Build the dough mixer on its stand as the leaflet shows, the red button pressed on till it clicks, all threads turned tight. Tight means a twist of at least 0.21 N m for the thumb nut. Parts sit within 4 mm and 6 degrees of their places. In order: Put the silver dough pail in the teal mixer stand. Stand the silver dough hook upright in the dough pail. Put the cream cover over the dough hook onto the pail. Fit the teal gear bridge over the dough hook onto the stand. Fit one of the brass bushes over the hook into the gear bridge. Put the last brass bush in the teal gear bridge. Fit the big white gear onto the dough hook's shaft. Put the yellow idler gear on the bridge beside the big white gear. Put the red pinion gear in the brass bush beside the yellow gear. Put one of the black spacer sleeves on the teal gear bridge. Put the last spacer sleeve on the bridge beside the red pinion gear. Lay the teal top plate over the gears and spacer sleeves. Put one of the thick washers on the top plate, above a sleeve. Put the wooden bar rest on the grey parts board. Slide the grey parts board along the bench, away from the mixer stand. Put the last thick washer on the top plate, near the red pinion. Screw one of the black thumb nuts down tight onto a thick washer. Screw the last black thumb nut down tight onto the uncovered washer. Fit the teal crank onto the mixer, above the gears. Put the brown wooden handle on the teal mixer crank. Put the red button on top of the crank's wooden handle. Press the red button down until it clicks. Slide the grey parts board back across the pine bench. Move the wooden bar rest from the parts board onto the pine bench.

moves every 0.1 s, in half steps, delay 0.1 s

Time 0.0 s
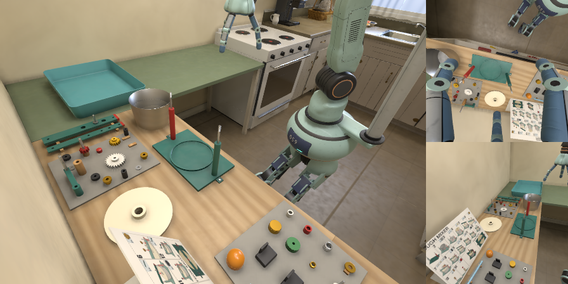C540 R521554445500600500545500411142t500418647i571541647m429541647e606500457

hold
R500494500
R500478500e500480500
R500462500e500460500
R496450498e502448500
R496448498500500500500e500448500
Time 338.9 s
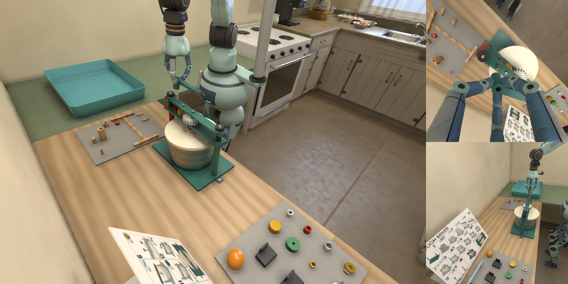C540 R471585435499600499580500440015t500486644i514508646m486509646e498487510

hold
R500502500498500498500
R500506502496500494500
R498508504496500492500
R498508506496500492500
R498508506496502494500
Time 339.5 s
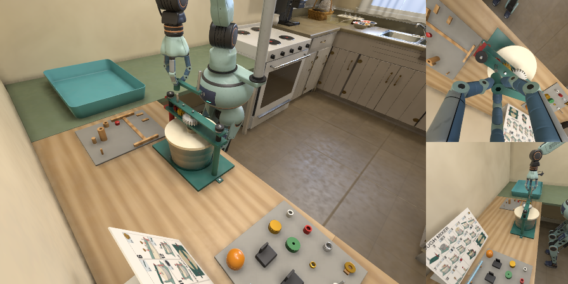C540 R471586435503600497580496440015t500486644i514508646m486509646e498487510

R500508504496502494500
R500510504496500492500t500515492i471487479m528487480
R498510506498500492500
R498508506498500492500
R498508504496500494500
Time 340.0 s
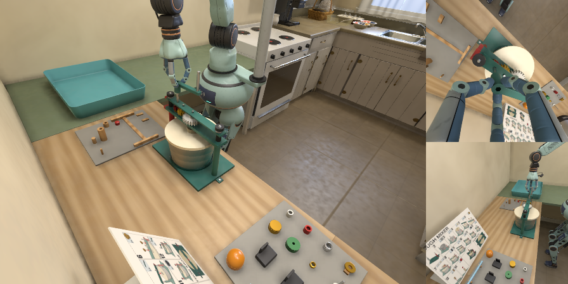C540 R471589437510599494579489440015t500486644i514508646m486509646e496487511

R500508502498502496500
R500506500
R500506500
R500506500
R502506500
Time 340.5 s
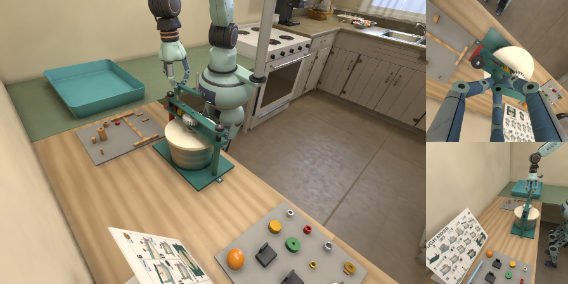C540 R471591437512599493578486440015t500486644i514508646m486509646e495487510

R502506500
R500498500i470487478m529487479
Rm528487480
hold
hold
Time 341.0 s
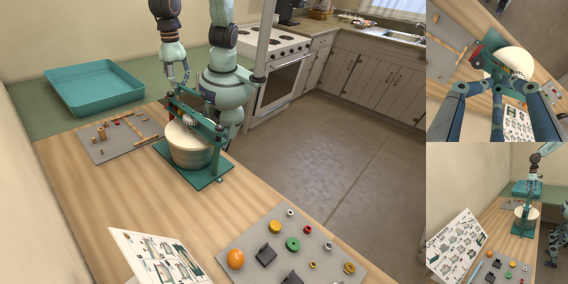C540 R471591437512599493578486440015t500486644i513508646m486509645e495487510

hold
hold
R500500502498496500500
R500500502498486500500
R500500502500486500500t500514493
R498500502
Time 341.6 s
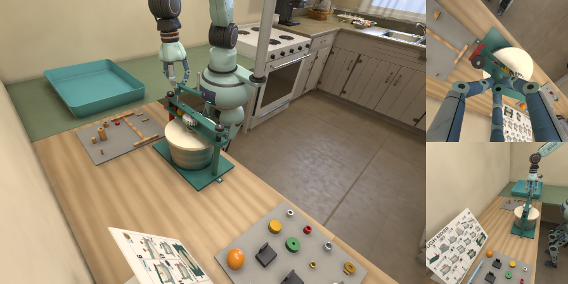C540 R471592437512599493582486445015t500486644i513508646m486509645e495487510

R498500500500506500500
R500500500500518500500
R500500500500522500500
R502498498500518500500
R502498498
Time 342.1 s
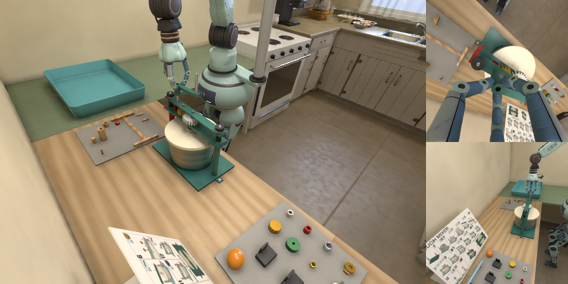C540 R471592437511599492576487436015t500486645i513508646m486509645e495487510

R502500500498496500500m529488479
R502500500498486500500
R502500500500478500500
R500500502500480500500
R500500502500490498500
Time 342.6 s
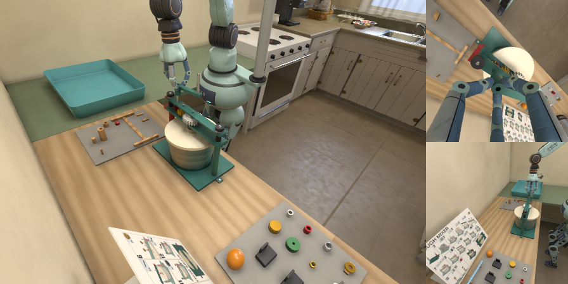C540 R471592437511599493581487443015t500486645i513508646m486509645e495487510

R500500504500500498500
R500500504500512500500
R500500502500520500500
R500500502500522500500
R498500500t500513493i469488477m529488480
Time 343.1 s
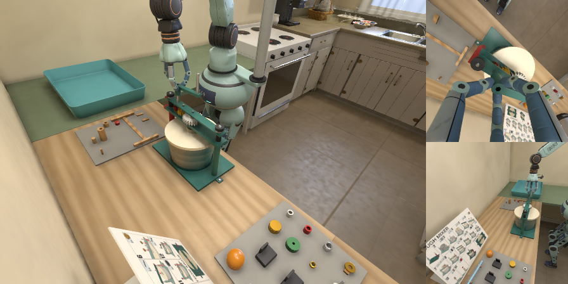C540 R471592438511599492577487437015t500486645i513508646m486509645e496487510

R500500498500494498500
R500500498500486498500
hold
hold
hold
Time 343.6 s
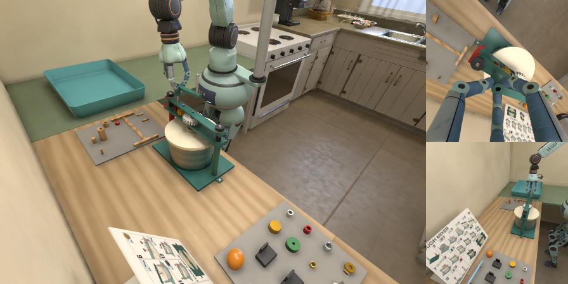C540 R471593437512599493578486439015t500486645i513508646m486509645e495487510

R500502500502502502500
R500508500504506502500
R502510500502516502500
R502510500500526500500
R502510502500530500500
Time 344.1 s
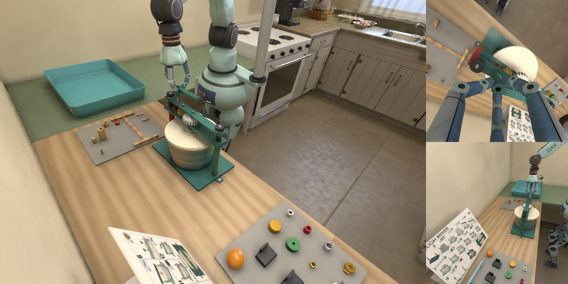C540 R471594437509599493573489433015t500486645i513508646m486509645e495488509

R500510502500530500500
R500510500500526500500
R500498500500496500500t500512494
hold
hold
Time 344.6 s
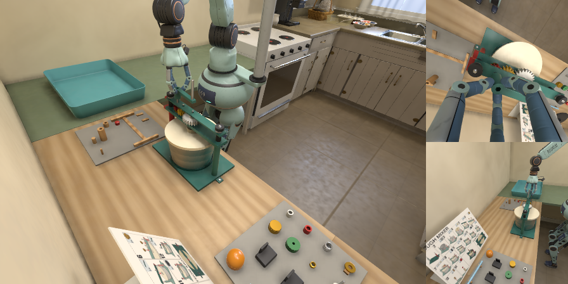C540 R471596437508599492563489423015t500486645i513508646m486509645e496488509

hold
hold
hold
hold
R500504502500512500500
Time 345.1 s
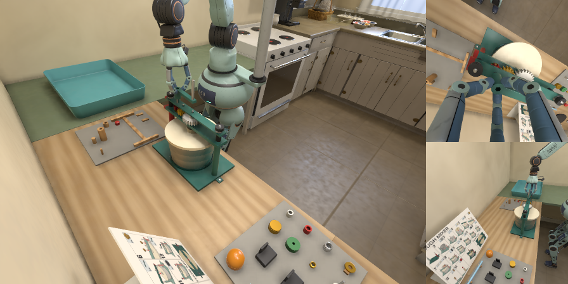C540 R471596437508599492564489424015t500486645i513508646m486509645e495488509

R500508502498522498500
R500510502498512498500
R500510502500496500500
R500498500500500500500
hold
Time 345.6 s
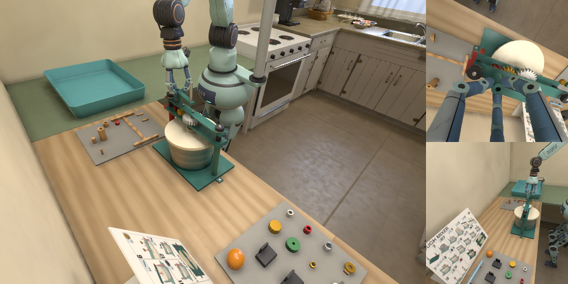C540 R471598437508599491558488419015t500486645i513508646m486509645e495488509

hold
hold
Rt500512495m530489479
hold
R500500500
R500504500500498500500
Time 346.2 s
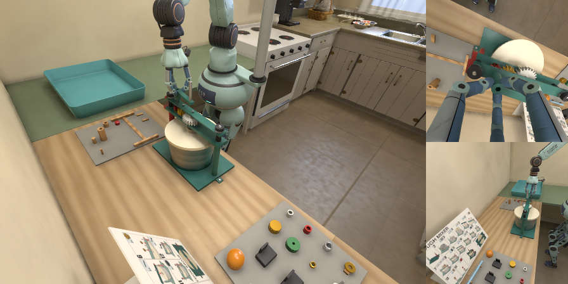C540 R471597437508599491556488418015t500486645i513508646m486509645e495488509

R500508500500494500500
R500510500500486500500
R500510500500482500500
R500508500500486500500
R500506500500492500500
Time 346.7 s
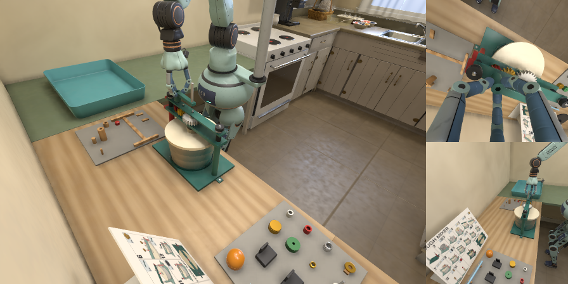C540 R471599437509599492564489424015t500486645i513508646m486509645e495488508

R500502500500496500500
hold
hold
Rt500508497i478491487m520491488
Rt500502499i494498498m505498498
